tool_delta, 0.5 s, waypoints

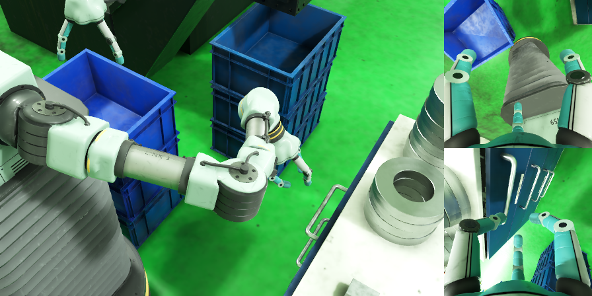R 208 914 699, 48 85 -19, -55 47 69, 46, tips 0 -32 147, 27 16 147, -27 16 147. L -304 674 914, 0 100 0, 83 0 -56, 142, tips 0 82 147, 71 -41 147, -71 -41 147. Camera 1106, 1 75 66, 100 -1 0

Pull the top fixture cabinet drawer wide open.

R498501528530503476501t500500500i500500500m500500500 L488494496500500500500
